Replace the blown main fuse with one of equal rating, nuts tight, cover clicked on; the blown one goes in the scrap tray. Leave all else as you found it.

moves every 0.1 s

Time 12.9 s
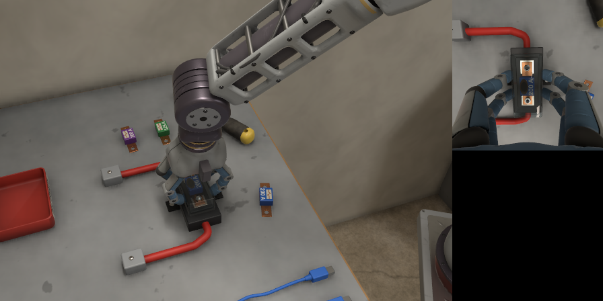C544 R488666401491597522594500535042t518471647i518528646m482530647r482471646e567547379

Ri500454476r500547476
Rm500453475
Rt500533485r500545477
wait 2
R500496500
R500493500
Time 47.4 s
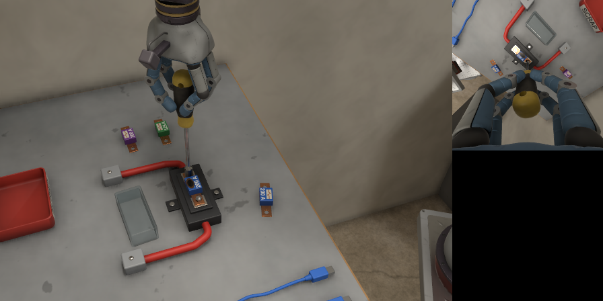C544 R485624408500600500405500531007t519489645i518512646m482509645r482486646e575544384

R500500500500438500500t500503499i500493497m500496498r500507497
R500500500500438500500i500492497m500494498r500508497
R500500500501438500500t500502499i500495498m500497499r500505498
R500500500501439500500t499500500i500496499m500499500r500504499
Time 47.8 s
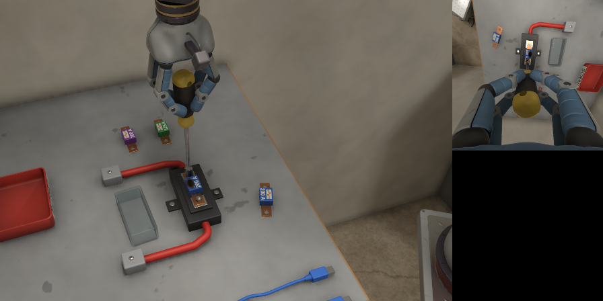C544 R485624408500600500417500445006t519490645i518511645m482508644r482487645e575544384

R500500500500439500500i500497499m500501500r500503499
R500500500500438500500t500499500i500498499r500502499
R500500500500438500500m500501500
R500500500500438500500i500497499m500499500r500503499
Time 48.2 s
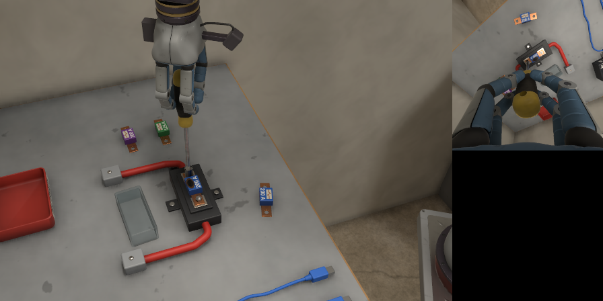C544 R485624408500600500490500400008t519488645i518512646m482509645r482486645e575544384

R500500500500438500500t500504499i500493497m500495498r500507498
R500500500500438500500t500507497i500487495m500490496r500513495
R500500500501441500500t500507497i500487494m500490495
R500500500501452500500t500504498i500490496m500493497r500510496
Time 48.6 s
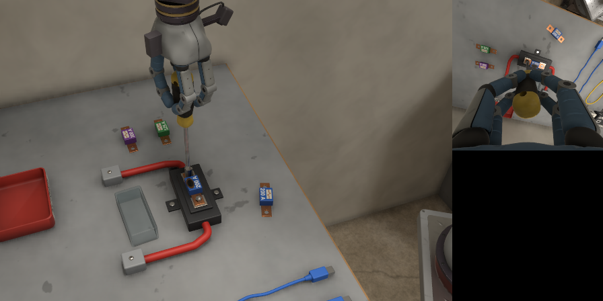C544 R485624408500600500571500429004t519490644i518511645m482507644r482487645e575544384

R500499499500465500500t499502500i500493498m500497499r500507498
R500499500500481500500t499501500i500495498m500499499r500505498
R500500500t499500500i500496499m500499500r500504499
Rt500499500i500498499m500501500r500502499
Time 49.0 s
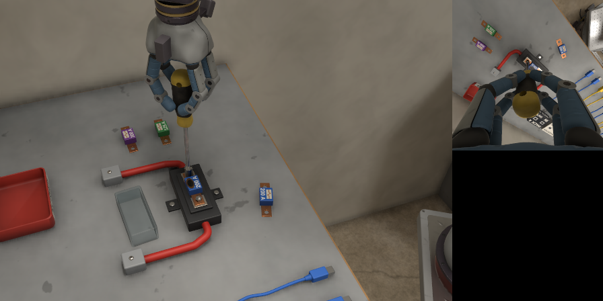C544 R485624408500600500590500456006t519490645i518511646m482508644r482487645e575544384

Rt500498501i500499500m500502501r500501500
Ri500500499m500503501r500501500
Rr500501500
Rt500498500i500500499r500500499
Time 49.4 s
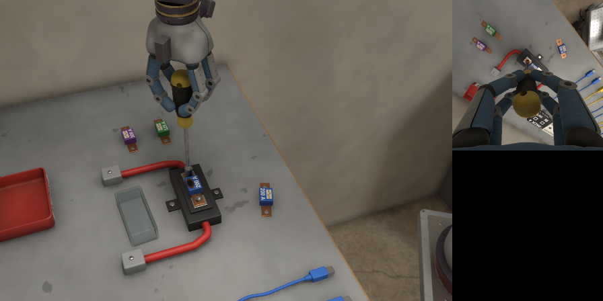C544 R485624408500600500590500456009t519488646i518513646m482510645r482486646e575544384

Rt500497500i500502500m500504501r500498500
R500500500500501500500t500494501i500505501m500508502r500495501
R500500500500504500500t500492501i500508501m500510501r500493501
R500500500500508500500i500507501m500509501
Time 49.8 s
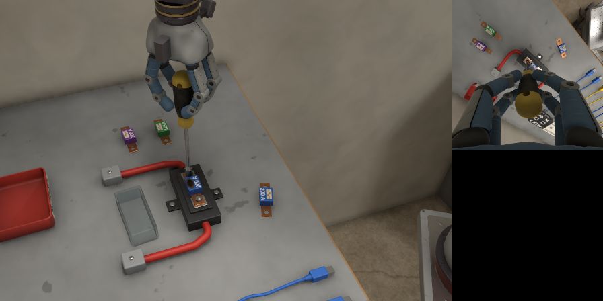C544 R485624408500600500588500453019t519482647i518517646m482516646r482482646e575544384

R500500500500518500500
R500500500500531500500
R500500500499545500500m500501500
R500500500499555500500
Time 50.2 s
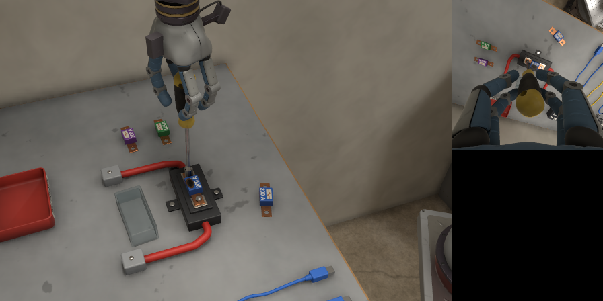C544 R485624408500600500569500428027t519479647i518521647m482522647r482479647e575544384

R500500500500560500500
R500500500500562500500
R500500500500562500500
R500500500500562500500
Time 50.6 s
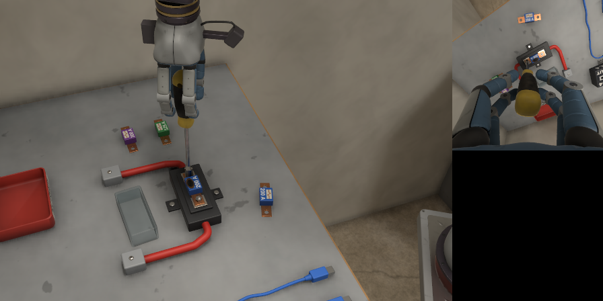C544 R485624408500600500489500401027t519479647i518522647m482522647r482479647e575544384

R500500500500561500500
R500500500499561500500
R500500500499562500500
R500500500500562500500
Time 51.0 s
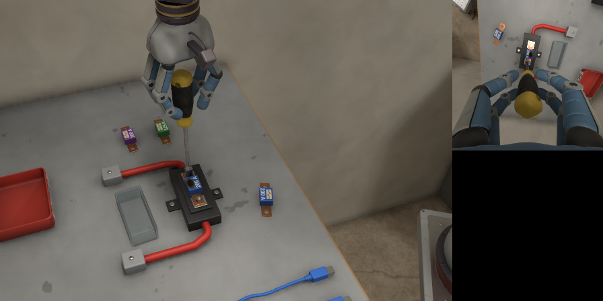C544 R485624408500600500410500455027t519479647i518522647m482522647r482479647e575544384

R500500500500562500500
R500500500500562500500
R500500500500561500500
R500500500500561500500
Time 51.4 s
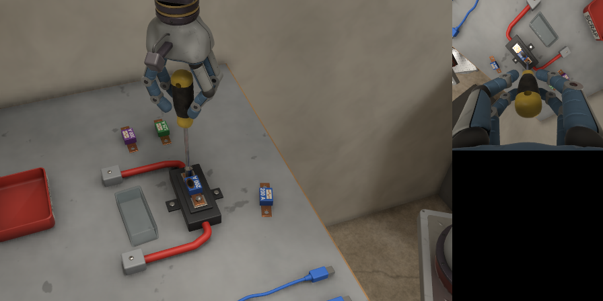C544 R485624408500600500409500542027t519479647i518522647m482522647r482479647e575544384

R500500500499562500500
R500500500499562500500
R500500500500561500500
R500500500500561500500
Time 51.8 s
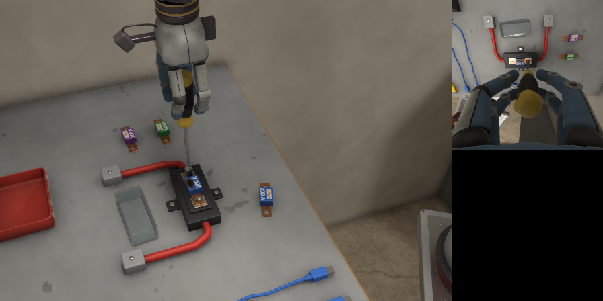C544 R485624408500600500475500597027t519479647i518522647m482522647r482479647e575544384

R500500500500562500500
R500500500500562500500
R500500500500562500500
R500500500500561500500
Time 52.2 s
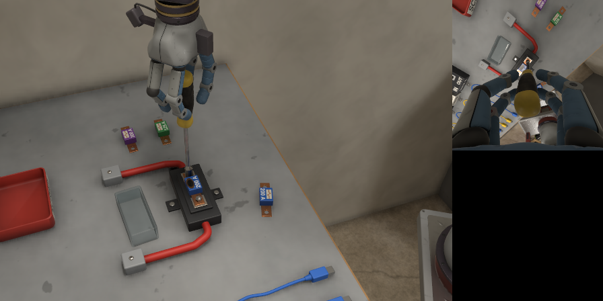C544 R485624408500600500551500586027t519479647i518522647m482522647r482479647e575544384

R500500500500561500500
R500500500500560500500
R500500500500549500500
R500500500500535500500
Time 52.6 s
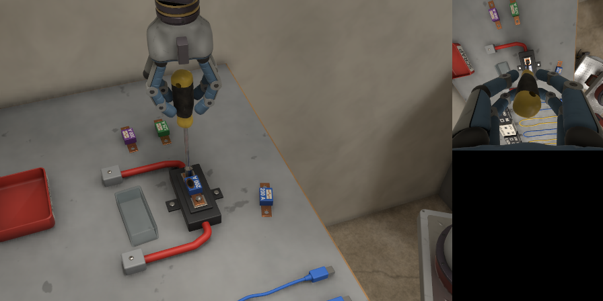C544 R485624408500600500599500511027t519479647i518522647m482522647r482479647e575544384

R500500500500518500500
R500500500500506500500
hold
hold
Rt500504500i500496500m500496500r500503500
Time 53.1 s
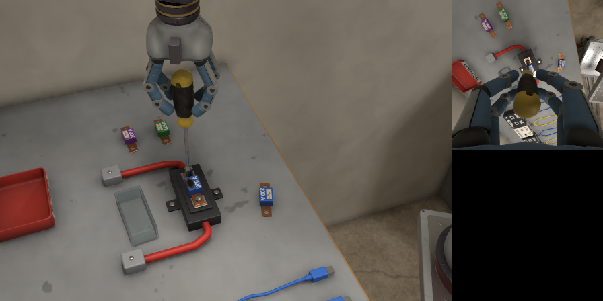C544 R485624408500600500600500494027t519479647i518522647m482522647r482479647e575544384

R500500500500499500500t500505500i500495500m500495500r500505500
R500500500500496500500t500505500i500495500m500495500r500505500
R500500500500492500500t500504500i500495500m500495500r500505500
R500500500500481500500t500507497i500490496m500490496r500510496
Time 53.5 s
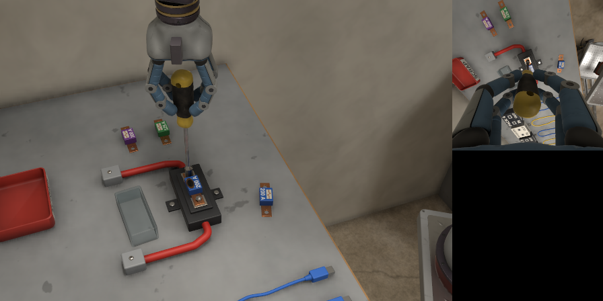C544 R485624408500600500600500500016t519484647i518516647m482516647r482484647e575544384

R500500500500469500500t500501500i500499500m500499500r500501500
R500500500500455500500i500501501m500500501r500499501
R500499500500445500500t500503499i500496499m500495498r500503499
R500500500500440500500t500511496i500485494m500485494r500514494
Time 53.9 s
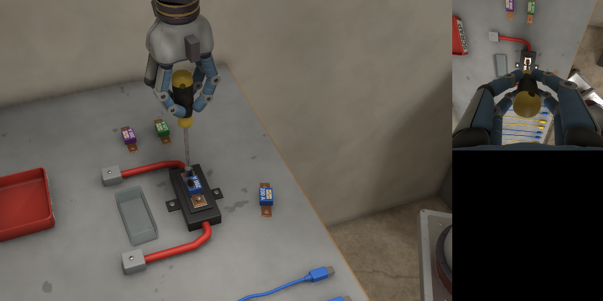C544 R485624408500600500582500557011t519486646i518513646m482514646r482487646e575544384

R500500500500439500500t500513494i500482492m500482492r500518492
R500500500500438500500t499509496i500489495m500487494r500512495
R500499500500438500500t499505498i500494498m500491497r500507498
R500499500500438500500t499503499i500497499m500494498r500504499
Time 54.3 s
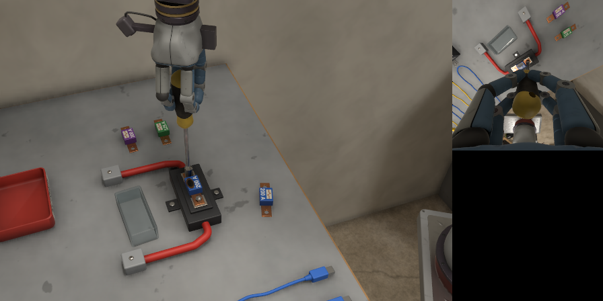C544 R485624408500600500518500598003t519489645i518508644m482510645r482491644e575544384

R500500500500438500500t499502500i500499500m500496499r500502500
R500500500500439501500i500499500m500497500r500501500
R500500500500439501500t499502500i500500501m500498500r500501500
R501500500501438500500t499501499m500499499r500499500
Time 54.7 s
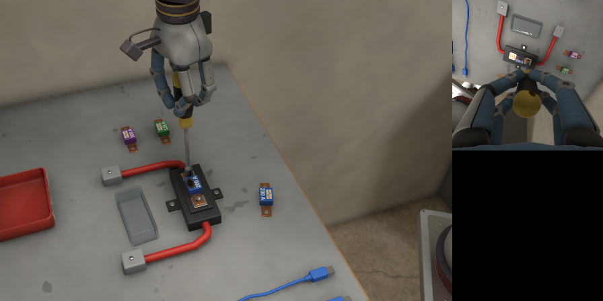C544 R485624408500600500435500576006t519488646i518510646m482512646r482490645e575544384

R500500500501438500500i500501500m500499499
R500500500500438500500t499500500
R500500500500439500500m500499500r500499501
R500500500500439500500i500501500
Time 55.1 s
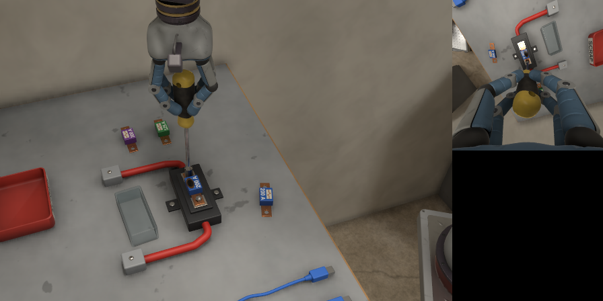C544 R485624408500600500401500487008t519487647i518510646m482512646r482489645e575544384

R500500500500438500500m500499500
R500500500501438500500i500501500m500500499r500499500
R500500500501438500500
R500500500500439500500
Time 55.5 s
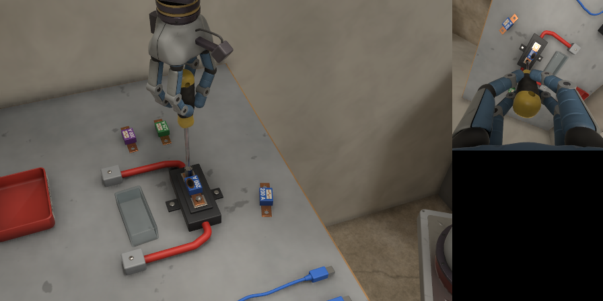C544 R485624408500600500448500414008t519487647i518511646m482513646r482489646e575544384

R500500500500439500500m500499500
R500500500500438500500
R500500500501438500500
R500500500501438500500
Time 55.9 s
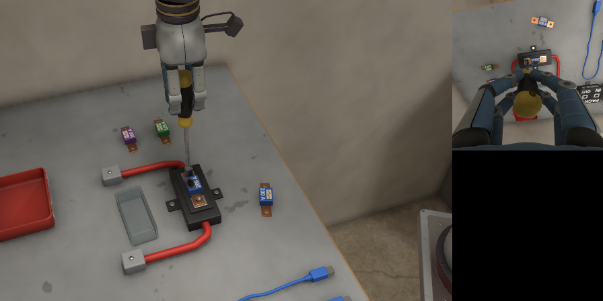C544 R485624408500600500534500406009t518487647i518512646m482513646r482488646e575544384

R500500500500441500500
R500500500500452500500
R500500500500465500500
R500500500500481500500
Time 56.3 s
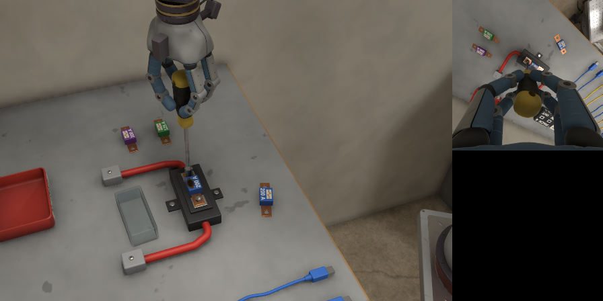C544 R485624408500600500584500446009t518487647i518512646m482513646r482488646e575544384

hold
hold
hold
Rm500499500
R500500500500501500500t501500500m500499500
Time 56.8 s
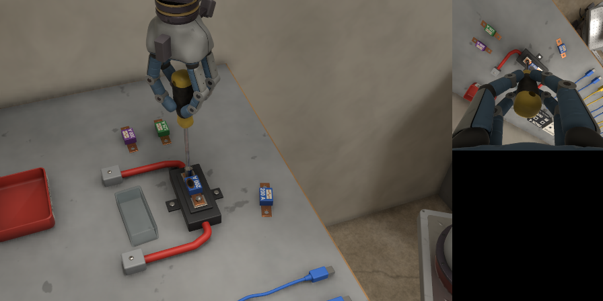C544 R485624408500600500589500455009t519487647i518512646m482514646r482488646e575544384

R500500500500504500500t500499500i500501500m500501500
R500500500500508500500r500499500
R500500500500518500500t499498500i500502500m500502500r500498500
R500500500500531500500i500502500m500502500r500497500
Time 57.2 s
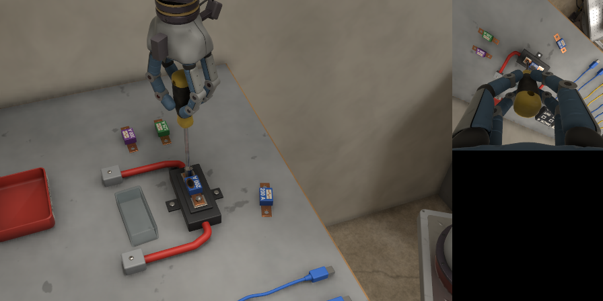C544 R485624408500600500579500439012t518485647i518513646m482515647r482487646e575544384

R500500500500545500500t500494500i500505500m500505500r500494500
R500500500500555500500t500493500i500507501m500507500r500492501
R500500499500561500500t500495500i500507501m500505500
R500500499500562500500
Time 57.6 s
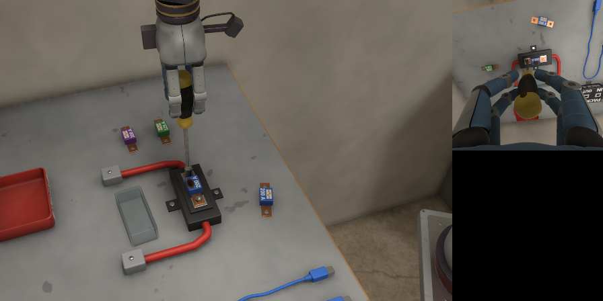C544 R485624408500600500511500401025t518478647i518520646m482521647r482480647e575544384

R500500500500562500500r500498500
R500500500499561500500
R500500500499561500500
R500500500500562500500
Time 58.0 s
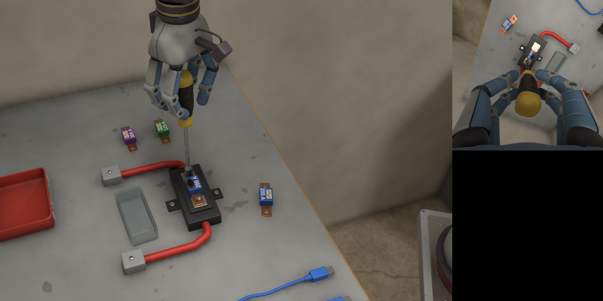C544 R485624408500600500438500421026t518478647i518521647m482521647r482479647e575544384

R500500500500562500500
R500500500500562500500
R500500500499562500500
R500500500499561500500
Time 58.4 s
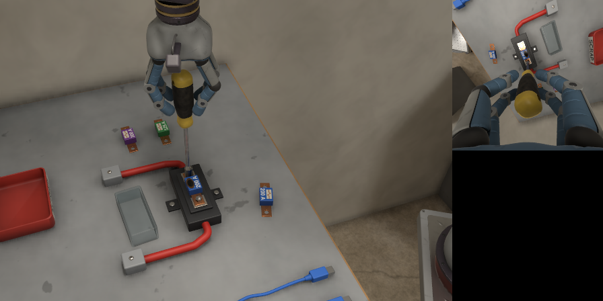C544 R485624408500600500401500510027t518478647i518521647m482522647r482479647e575544384

R500500500500561500500
R500500500500562500500
R500500500500562500500
R500500501500562500500
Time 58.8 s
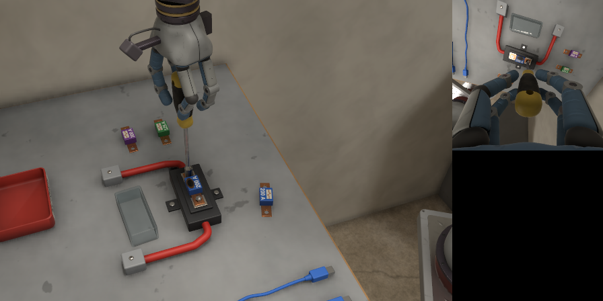C544 R485624408500600500446500584027t518478647i518521647m482522647r482479647e575544384

R500500500500561500500
R500500500500561500500
R500500500500562500500
R500500500500562500500
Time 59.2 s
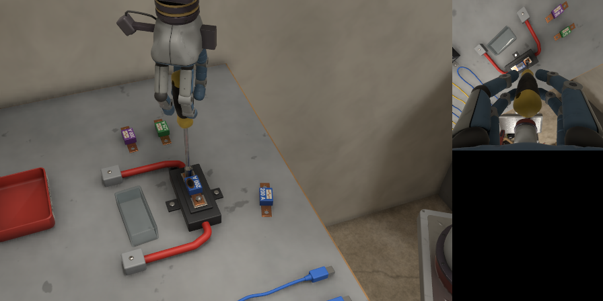C544 R485624408500600500520500598027t518478647i518521647m482522647r482479647e575544384

R500500500500562500500
R500500500500561500500
R500500500500561500500
R500500500500560500500
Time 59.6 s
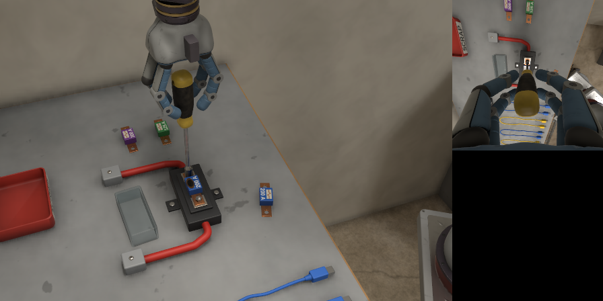C544 R485624408501600500593499536027t518478647i518521647m482522647r482479647e575544384

R500500500500549500500
R500500500500535500500
R500500500500518500500
R500500500500506500500
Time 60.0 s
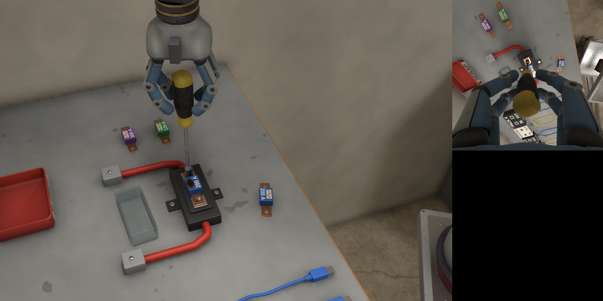C544 R485624408500600500600500494027t518478647i518521647m482522647r482479647e575544384

hold
hold
Rt500504500i500496500m500497500r500503500
R500500500500499500500t500506500i500495500m500495500r500505500
R500500500500496500500t500506500i500495500m500495500r500505500
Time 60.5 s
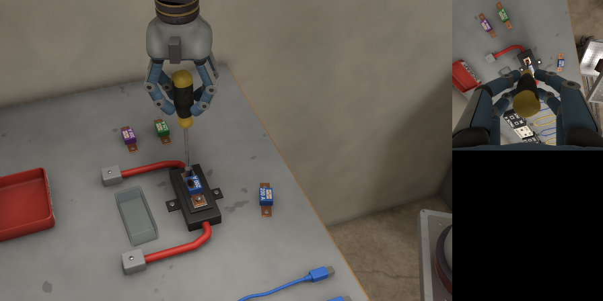C544 R485624408500600500600500495018t518483647i518517647m482518647r482482647e575544384

R500500500500492500500t500504500i500496500m500495500r500505500
R500500500500481500500t500504498i500494498m500494498r500506498
R500500500500469500500t500513495i500482493m500483493r500517493
R500500500500455500500t500501500i500498500m500498500r500502500
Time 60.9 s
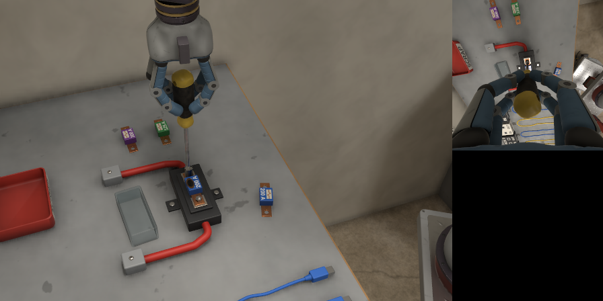C544 R485624408501600500596499529005t518489645i518510645m482512645r482489645e575544384

R500500500500445500500t500505499i500494498m500493498r500507498
R500500500500440500500t500509496i500488494m500487494r500513494
R500500500500438500500t500507497i500490496m500490496r500510496
R500500500500438500500t500503499i500495498m500494498r500506498
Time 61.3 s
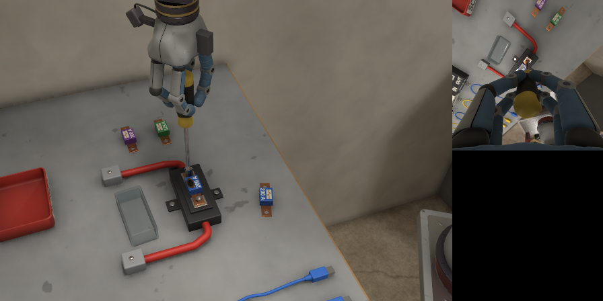C544 R485624408501600500540500592004t519490645i518510645m482511645r482489645e575544384

R500500500500438500500t500501499i500497499m500497499r500503499
R500500500500438500500t499500500i500499500m500498500r500502500
R500500500500438500500i501500500m500499500r500501500
R500500500500439500500t499500500i500501500m500500499r500501500
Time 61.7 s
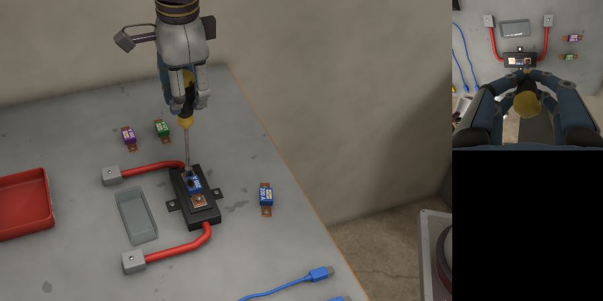C544 R485624408500600500454500589007t518488646i518511645m482512646r482488646e575544384

R500500500500439500500i500501500m500500499r500500499
R500500500500438500500t500499500m500501500r500499500
R500500500500438500500i500501500
R500500500500438500500t500502499i500497499m500497499r500503499
